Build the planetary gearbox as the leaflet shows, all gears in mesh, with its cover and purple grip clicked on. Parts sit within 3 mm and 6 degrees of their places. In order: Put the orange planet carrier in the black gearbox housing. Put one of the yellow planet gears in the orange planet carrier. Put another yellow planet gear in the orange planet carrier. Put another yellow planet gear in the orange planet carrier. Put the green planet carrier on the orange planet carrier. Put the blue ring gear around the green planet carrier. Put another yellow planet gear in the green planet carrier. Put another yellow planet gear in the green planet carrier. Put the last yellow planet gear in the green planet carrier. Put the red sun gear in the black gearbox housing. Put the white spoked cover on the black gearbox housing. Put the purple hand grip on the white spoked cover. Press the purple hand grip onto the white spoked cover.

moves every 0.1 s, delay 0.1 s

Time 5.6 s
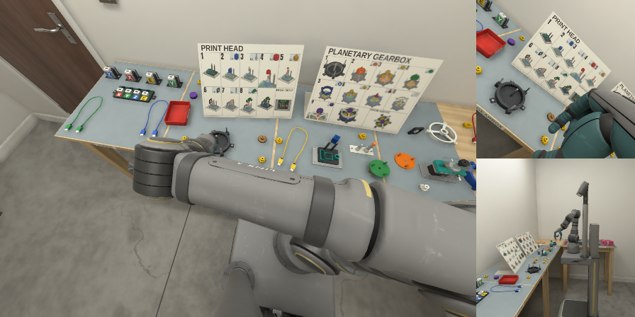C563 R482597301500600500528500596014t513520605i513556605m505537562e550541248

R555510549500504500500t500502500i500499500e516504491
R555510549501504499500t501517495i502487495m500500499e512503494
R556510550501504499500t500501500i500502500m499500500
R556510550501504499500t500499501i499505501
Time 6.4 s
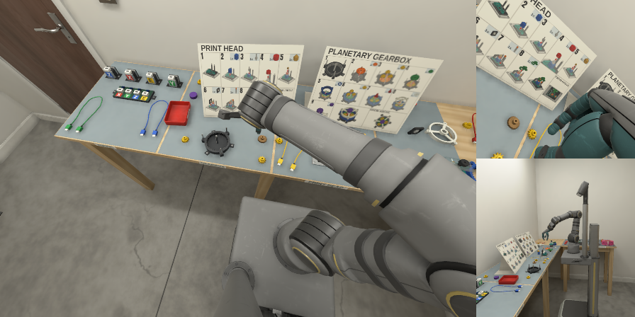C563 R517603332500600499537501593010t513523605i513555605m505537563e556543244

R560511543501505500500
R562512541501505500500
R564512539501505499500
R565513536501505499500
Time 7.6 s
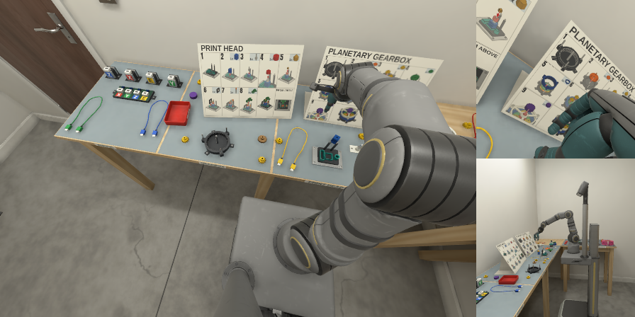C563 R579617362500600499553501585010t513523604i513555605m505537563e544542268

R572518506501507500500
R573518502501507500500
R573518498501507500500
R572518494500507499500
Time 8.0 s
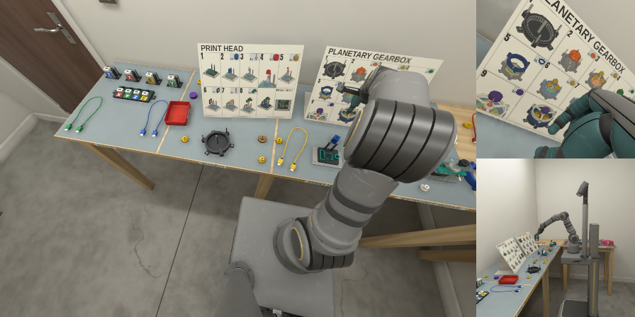C563 R605623364500600500561500580010t513523604i513555605m505537563e549547283

R571518490500507499500
R570518487500507500500
R570518483501507500500e534520517
R569519480501507500500e536521514
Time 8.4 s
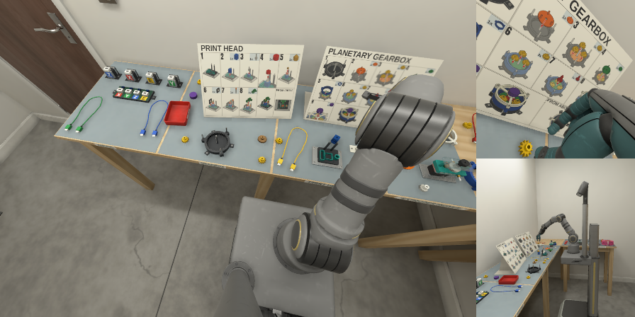C563 R628629361500600500567501575010t513523604i513555605m505537563e559553290

R568519477500507499500
R567518474500507499500
R565518472500508500500
R563520470500508500500
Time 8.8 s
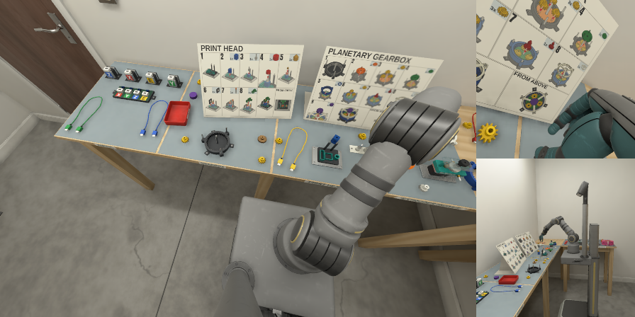C563 R647634354500600500571500570010t513523604i513555605m505537563e568558293

R559524470500507500500
R551533473500506499500
R540541478501504499500
R526544486501503499500
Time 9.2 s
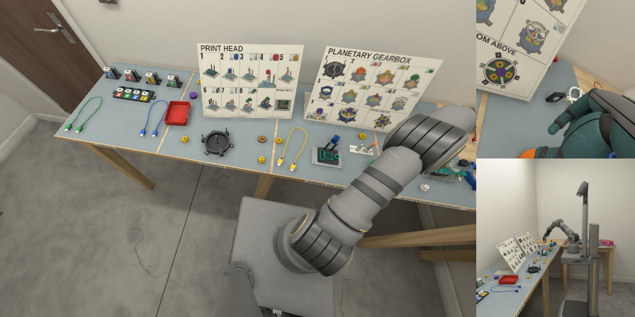C563 R665643345499600499577501564010t513523604i513555605m505537563e580567293

R515542492
R506530497
R502517499
hold
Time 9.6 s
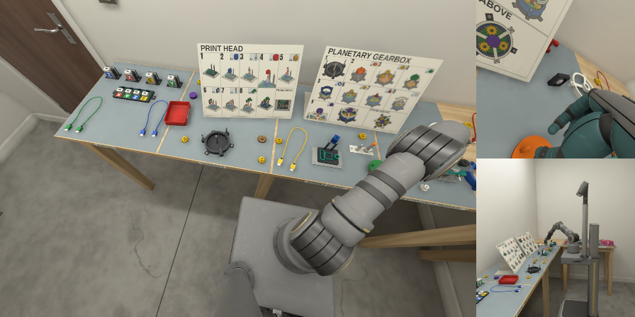C563 R670655342500600500578500563010t513523604i513555605m505537563e587575292

hold
hold
R499510500
R499519501499500500500
R498528501
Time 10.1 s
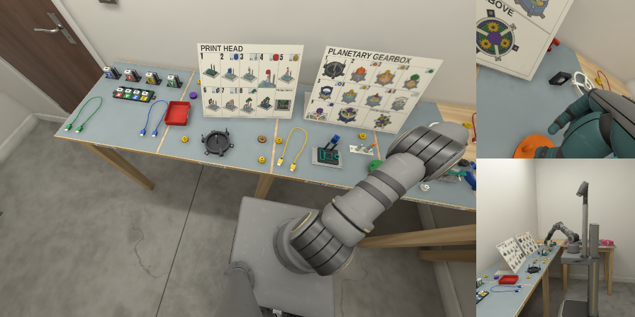C563 R670656342500600500578500563010t513523604i513555605m505537563e588576292

R499528501
R499520500
R500511500
hold
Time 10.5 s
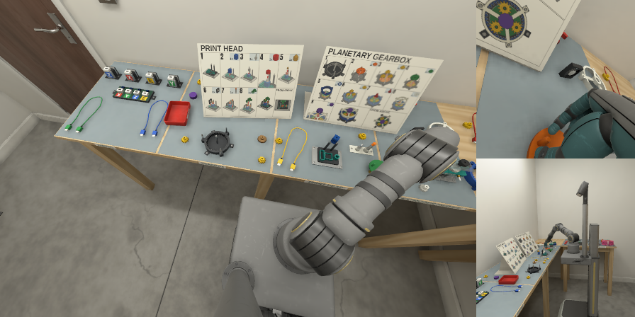C563 R670666342500600499578500563010t513523604i513555605m505537563e590580293

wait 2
Rt500503500i500498500
Rt500505500i500495500
Rt500505500
Rt500505500i501495500
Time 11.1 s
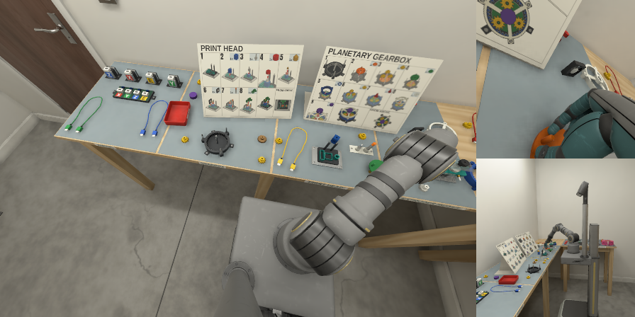C563 R670666342500600499578500563007t513525604i513554605m505537563e590580293

Rt500504500i501495500
Rt500504500i501495500
Rt499504500i500495500
Rt500501500i500498500
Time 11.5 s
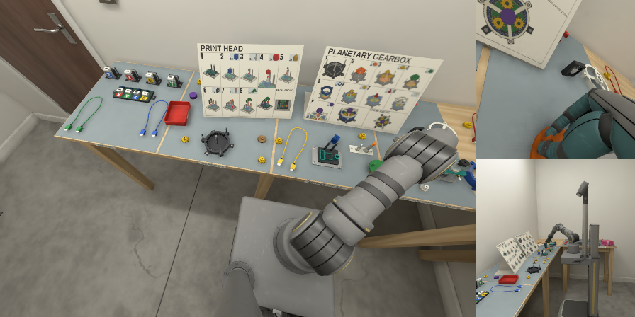C563 R670666342500600500578500563000t513530605i514548606m505537563e590580293

Rt501505498i501495498m500500499
Rt501509496i501491496m500500497
Rt501511496i502490496
Rm500500497
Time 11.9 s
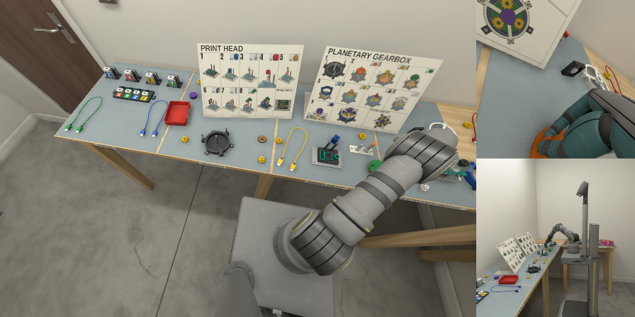C563 R670666342500600499578500563000t513531604i514546605m505537562e590580293

Ri502490496m500500497
hold
Rm500500497
hold
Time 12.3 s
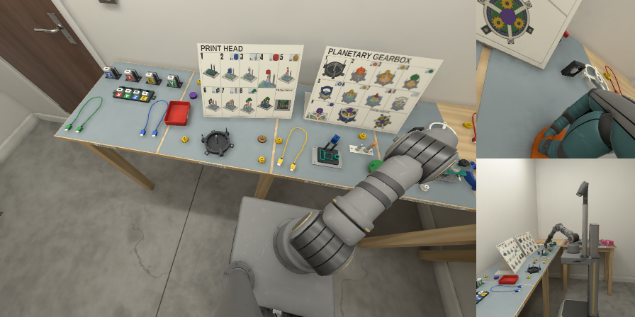C563 R670666342500600500578500563000t513531604i514546605m505537558e590580293

hold
R499487501m500500498
R498474501
R495454503500499500500
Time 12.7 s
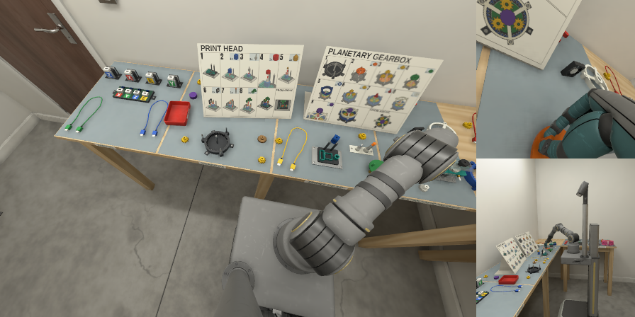C563 R670665342500600499578500563000t513531604i514546605m505537555e590580293

R489443506500497500500m500501498
R479438512500494500500
R467440518499491500500
R455451524499488500500
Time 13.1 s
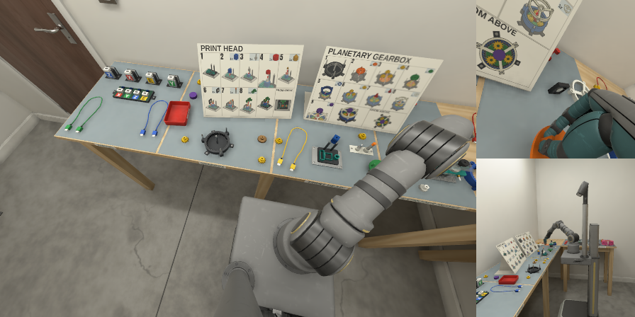C563 R665645345501600500575500567000t513531604i514546605m505538553e583568292

R446463529499485500500
R440478533499483499500
R436488535499482499500t502511496
R434495534499481499500
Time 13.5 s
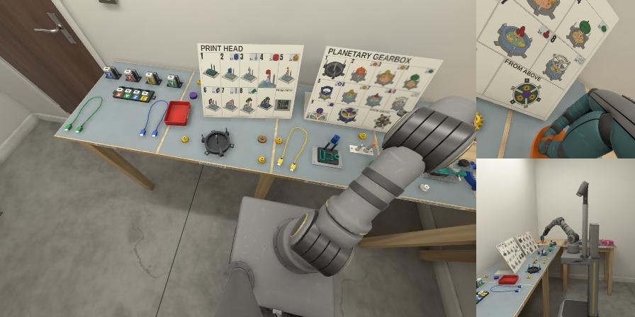C563 R649636354502600499564500577000t513531604i514546605m505538553e575561291

R432498533499481499500
R432500530499481499500
R431500528499481499500
R429500525500481499500
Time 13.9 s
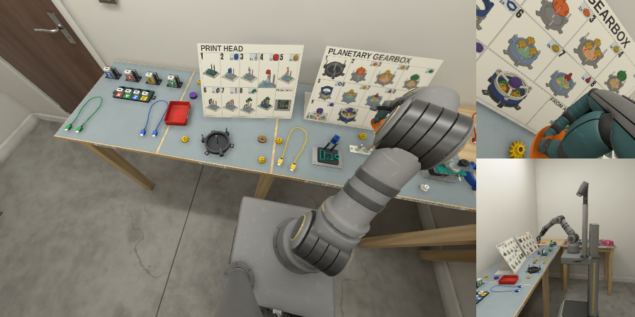C563 R628635364504600498546500589000t513532604i514546605m505538553e567556290

R428500522500481499500e477489496
R428500519500482499500
R428500516499482499500
R427499514499481499500
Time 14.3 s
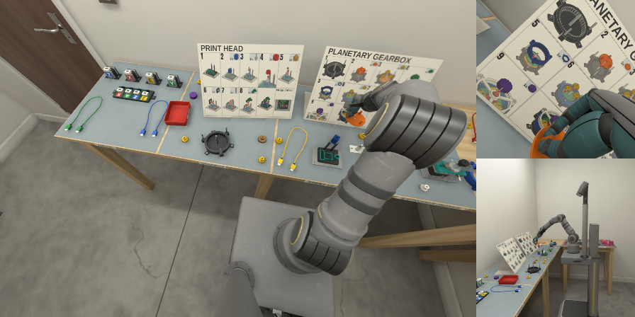C563 R605635371505600499527499596000t513532604i514546605m505538553e560552288

R427500511500481499500
R426499508500481499500
R426499505500482499500
R425499502500482499500
